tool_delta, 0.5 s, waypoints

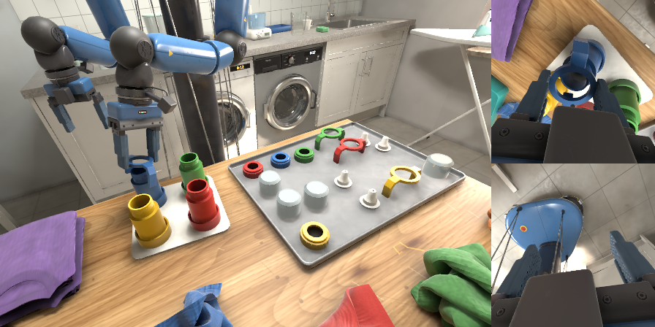R -459 277 610, 0 100 0, -100 0 -7, 94. L -258 289 441, -16 95 -27, 59 31 75, 59. Base. Camera 423, -4 58 81, 100 7 0

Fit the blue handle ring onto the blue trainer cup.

R500500499 L500504510500500500490 B501500500
